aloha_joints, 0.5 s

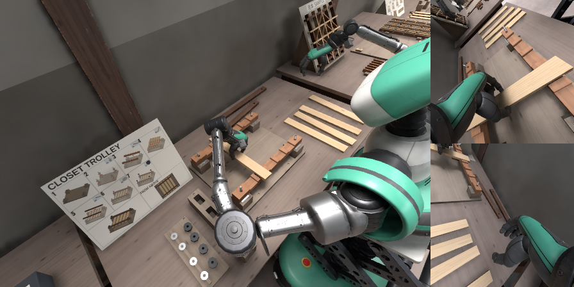R joints 109 86 -73 106 105 -74 -14, 507 -354 214, 0 1 -100, 82 58 0, 50, tips 15 15 124, 21 79 125, 4 79 125, -13 80 121, -27 81 110. L joints 92 60 -70 104 108 -80 -49, 499 188 102, 0 12 -99, 1 99 12, 22, tips 15 -21 124, 15 -72 125, 6 -45 63, -10 -43 56, -22 -42 51. Torso joints 139. Base. Camera 127 580 758, 54 -41 -73, -69 -72 -10
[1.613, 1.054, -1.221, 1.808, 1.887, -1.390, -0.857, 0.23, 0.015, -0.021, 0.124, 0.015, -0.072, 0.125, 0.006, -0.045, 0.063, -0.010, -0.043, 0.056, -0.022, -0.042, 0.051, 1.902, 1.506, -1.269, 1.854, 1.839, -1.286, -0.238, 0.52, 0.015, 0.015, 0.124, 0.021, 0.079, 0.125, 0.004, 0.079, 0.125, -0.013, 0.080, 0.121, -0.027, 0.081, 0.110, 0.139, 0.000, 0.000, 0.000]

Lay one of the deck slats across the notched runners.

[1.538, 1.106, -1.185, 1.794, 1.984, -1.316, -0.960, 0.07, 0.017, -0.044, 0.118, 0.018, -0.050, 0.119, 0.006, -0.045, 0.062, -0.010, -0.043, 0.056, -0.021, -0.041, 0.052, 1.902, 1.507, -1.269, 1.854, 1.840, -1.286, -0.239, 0.52, 0.015, 0.015, 0.124, 0.021, 0.079, 0.125, 0.004, 0.079, 0.125, -0.013, 0.080, 0.122, -0.027, 0.081, 0.110, 0.139, 0.000, 0.000, 0.000]
